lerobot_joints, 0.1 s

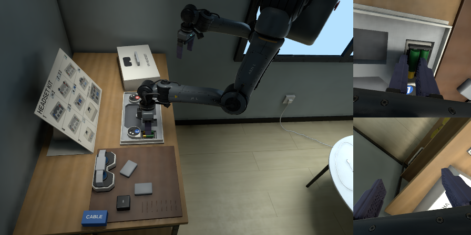R joints 19 -7 -37 86 21 -107 17, 463 11 200, 0 0 -100, 0 100 0, 94. L joints -2 12 9 81 13 -89 16, 361 457 36, -17 20 -97, -62 74 26, 18. Torso joints 586. Base. Camera -76 994 882, 33 -60 -73, -83 -55 8
{"right_j1.pos": 18.7, "right_j2.pos": -7.1, "right_j3.pos": -37.1, "right_j4.pos": 86.4, "right_j5.pos": 20.6, "right_j6.pos": -106.6, "right_j7.pos": 17.5, "right_grip.pos": 100, "left_j1.pos": -2.4, "left_j2.pos": 12.5, "left_j3.pos": 9.4, "left_j4.pos": 81.4, "left_j5.pos": 13.5, "left_j6.pos": -88.7, "left_j7.pos": 16.2, "left_grip.pos": 19, "t1.pos": 586.5, "forward.pos": 0.0, "left.pos": 0.0, "turn_left.pos": 0.0}

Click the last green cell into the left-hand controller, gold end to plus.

{"right_j1.pos": 18.7, "right_j2.pos": -7.1, "right_j3.pos": -37.1, "right_j4.pos": 86.4, "right_j5.pos": 20.6, "right_j6.pos": -106.6, "right_j7.pos": 17.5, "right_grip.pos": 100, "left_j1.pos": -2.9, "left_j2.pos": 12.3, "left_j3.pos": 9.8, "left_j4.pos": 82.4, "left_j5.pos": 13.4, "left_j6.pos": -88.8, "left_j7.pos": 16.1, "left_grip.pos": 30, "t1.pos": 586.5, "forward.pos": 0.0, "left.pos": -0.1, "turn_left.pos": 0.0}
